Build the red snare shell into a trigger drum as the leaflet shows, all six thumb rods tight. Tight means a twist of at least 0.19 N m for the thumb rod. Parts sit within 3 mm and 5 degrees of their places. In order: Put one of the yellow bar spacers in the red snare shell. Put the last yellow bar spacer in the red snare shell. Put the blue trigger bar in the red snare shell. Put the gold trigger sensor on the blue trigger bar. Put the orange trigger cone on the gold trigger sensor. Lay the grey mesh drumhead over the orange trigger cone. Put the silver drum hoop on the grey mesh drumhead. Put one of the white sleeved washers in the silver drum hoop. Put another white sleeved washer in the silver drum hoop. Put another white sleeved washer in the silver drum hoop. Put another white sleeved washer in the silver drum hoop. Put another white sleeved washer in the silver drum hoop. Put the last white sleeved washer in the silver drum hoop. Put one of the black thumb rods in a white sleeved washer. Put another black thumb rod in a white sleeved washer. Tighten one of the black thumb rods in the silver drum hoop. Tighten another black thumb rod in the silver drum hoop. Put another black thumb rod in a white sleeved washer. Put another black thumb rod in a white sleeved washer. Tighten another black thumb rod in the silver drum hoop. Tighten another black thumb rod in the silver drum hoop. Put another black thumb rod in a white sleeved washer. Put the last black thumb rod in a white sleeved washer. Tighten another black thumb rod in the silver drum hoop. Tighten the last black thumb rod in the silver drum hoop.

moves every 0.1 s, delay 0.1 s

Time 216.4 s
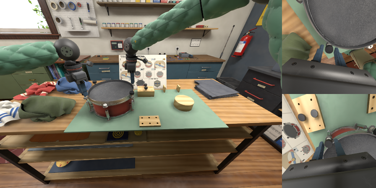C533 R486571400500600500508500400034e583471329 L423571361500600500580500440035e320532291 E501532

R502499499500443500500 L501498499500444500500e501495500
R501498498500443500500 L500498498500443500500
R500498498500442500500e510529518 L500498498500442500500e502494500
R501499499500444500500 L501499498500443500500
R501499499500442501500 L501498499500442500500e503494502
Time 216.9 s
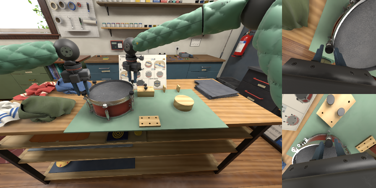C533 R486571400500600500589500454034e592484337 L423571361500600500593500536035e319530289 E501532

R501499499500443501500 L501498499500443500500
R501499499500443500500e504527514 L501498499500443500500e502495502
R500499498500442500500 L501499499499442500500
R500498498500442500500 L501498499499442500500e503494503
R501499499500444500500 L501498499500443500500
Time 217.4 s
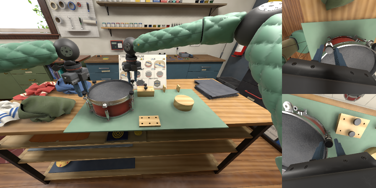C533 R486571399500600500585500553034e598497343 L422571361500600500515500599035e320527289 E501532

R502499499500444500500e501524511 L501498499500443501500e503493503
R501499499500443501500 L501499499500444501500
R501498499500443501500e500522510 L501498499500444500500e503494502
R501499499500443500500 L501499498500442500500
R501498499500444500500 L501498498500443500500e502494501
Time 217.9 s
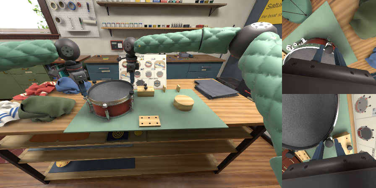C533 R486571400500600500497500600034e602507347 L423571361500600500423500564035e320523288 E501532

R501499499500443500500 L501498499500444500500
R501498499500443500500e497520508 L501498499500443500500e503493502
R501499499500442500500 L501498499500442500500
R501499499500442500500e496518507 L501498499500442500500e503493501
R501499498500443500500 L501499499500443500500
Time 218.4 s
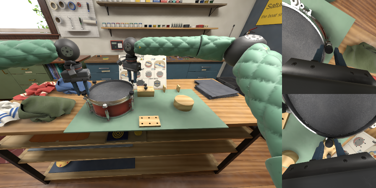C533 R486571400500600500413500550034e603516350 L423571361500600500406500467035e321520287 E501532

R501498498500444500500 L501498499500444500500e503492501
R501499499500442500500 L501498499500442500500
R501499499500442500500e495517507 L501498499500442500500e504492502
R501499499500443500500 L501499499500443500500
R500498499500447500466 L501498499500447500466e504493502
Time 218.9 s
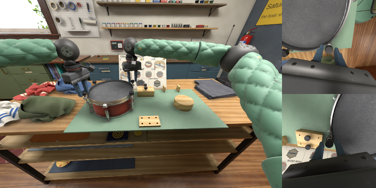C533 R486572400500600500413500450034e604524352 L422572361501600500481500402035e321517285 E501532

R501499499500465500500 L501498498500465500500
R501498499500484500500 L501498498500484500500
R501498499
hold
hold
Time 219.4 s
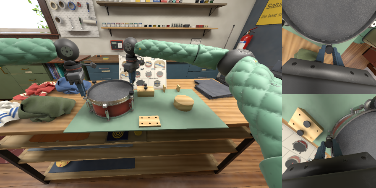C533 R486571399500600500451500413024e603528353 L423571361501600500533500406024e322514284 E501532

hold
hold
R501498499500523500500e494496501 L501498499500524500500
R501498499500547500500 L501498499500547500500
R501498499500557500500 L501498499500556500500e501507508
R501498499500558500500 L501498499500558500500
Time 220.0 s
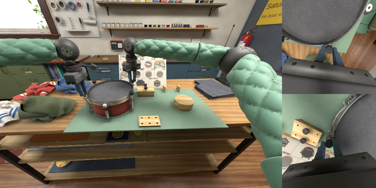C533 R486571400500600500419500442024e603525352 L422571361501600500491500400024e321516285 E501532

R501498499500557500500e494488498 L501498499501557500500e501506507
R501498499500558500500 L501498499501558500500
R501498499500557500500 L501498499501557500500e502506507
R501498499500558499500 L501498499500558500500
R501498499500557499500e493487498 L501498499500557500500e501507506
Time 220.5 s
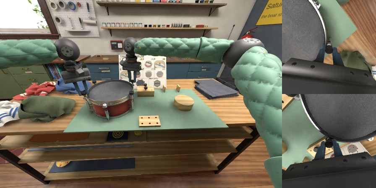C533 R486571400500600500408500540024e603518350 L423571361500600500410500457024e321519286 E501532

R501498499500557500500 L501498499500558500500
R501498499500557500500e492486497 L501498499500557500500e499506506
R502498499500558500500 L501498499500557500500
R501498498500558500500 L501498499500558499500e500506505
R501498498500558499500 L501498499500558499500
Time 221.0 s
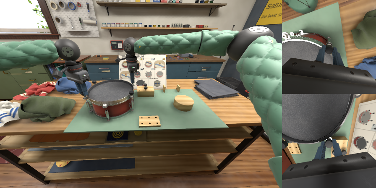C533 R486572400500600500488500599024e602509347 L423571361499600500417500556024e320523288 E501532

R501498498500558499500e489484496 L501498499500558500500e500507505
R501498498500559500500 L501498499500559500500
R501498498500556500500e488483495 L501498499500557500500e501505506
R501498498500558500500 L501498499500558500500
R501498498500558500500 L501498499500557500500e500507505
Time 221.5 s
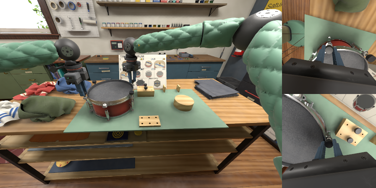C533 R486572400500600500579500561024e599499344 L423571361499600500506500600024e320526289 E501532

R501498498500558500500 L501498499500558499500e500506504
R501498498500556500500 L501498499500557499500
R501498498500558500500e482479493 L501498499500558500500e501506504
R501498498500558500500 L501498499501558500500
R501498498500558500500 L501498499501559500500e501505504
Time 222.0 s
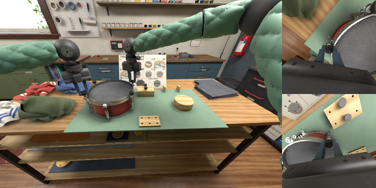C533 R486572400500600500592501462024e594487338 L423572361500600500589500545024e320529290 E501532

R501498498499558500500 L501498499500558500500
R501498498500558500500e475478490 L501498499500558500500
R501498498500557499500 L501498499500557499500
R501498498500554499510 L501498499500555499510e501505504
R501498498500533500500 L501498499500533500500
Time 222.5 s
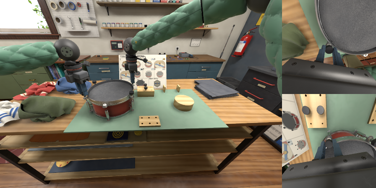C533 R486572400500600500513500401024e585474331 L423572361500600500584500445024e319532291 E501532

R501498498500507500500 L501498499500507500500
R502498499500478500500 L502499499500478500500
R501499500500455500500 L502499499500456500500e501497501
R502499500500444500500 L502499500500444500500
R501499499500443500500 L501498500500443500500e501495500
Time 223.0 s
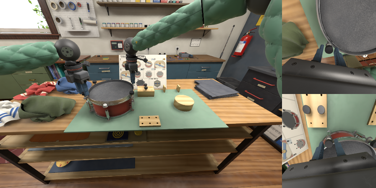C533 R486572400500600500537500407034e586474331 L423572361500600500594500466034e320532291 E501532

R501498498500443500500e510529519 L500498498500443500500
R500498498500442500500 L500497498500442500500
R500498498500442500500 L501498498500442500500
R501500499500442500500 L501499499500442500500e502497502
R501499500500443500500e505528515 L501499499500443500500
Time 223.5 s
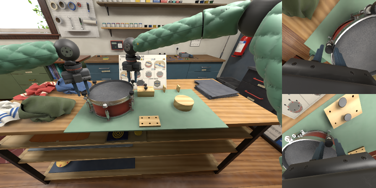C533 R486572399500600500599500483034e594488339 L423572361500600500578500563034e320529290 E501532

R501498499500442500500 L501498499500442501500
R501498498500443500500e503526513 L502498499500442501500e503494503
R501499499500443501500 L501498499500443500500
R501499499500443501500e502525512 L501498499500443500500e502494501
R501499499500442500500 L501498499500442500500
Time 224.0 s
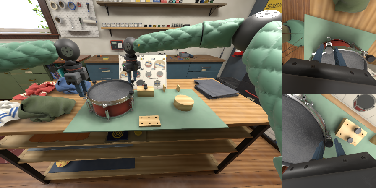C533 R486571400500600500564500577034e599500344 L422571361500600500485500599034e320526289 E501532

R501498498500444500500 L501498499500443500500e503494502
R501499499500444500500 L501498499500443500500
R501499499500444500500e498521510 L501498499500444500500e502494502
R501499499500442500500 L501498499500443500500
R501498499500443500500 L501498498500443500500e503493501
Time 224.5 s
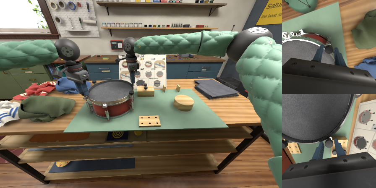C533 R486572400500600500468500595034e602510348 L423572361500600500407500538034e320523288 E501532

R501499499500442500500e497521508 L501499498500442500500
R501499499500443500500 L501498499500443500500
R501498498500442500500e497518508 L501498499500442500500e503494502
R501499499499442500500 L501499499500442500500
R501498499500443500500e496517507 L501498499500443500500e503492501
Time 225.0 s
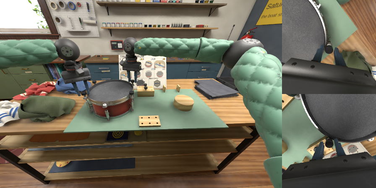C533 R486571399500600500402500519034e603519350 L423571361500600500421500439034e321520286 E501532

R501500499500444500500 L501499499500444500500
R501498499500442500500 L501498499500442500500e504491501
R501499499500443500500e495516506 L501498499500443500500
R501498498500447500466 L501498499500447500466
R501499498500466500500 L501498498500466500500
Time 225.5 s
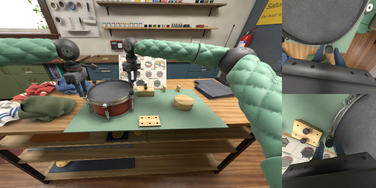C533 R486571400500600500433500426034e603526352 L423571361500600500512500401034e322515285 E501532

R500499499500486500500 L501498499500486500500
R500499499500496500500 L501498499500496500500
hold
hold
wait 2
R500499499500523500500e495497501 L501498499500518500500
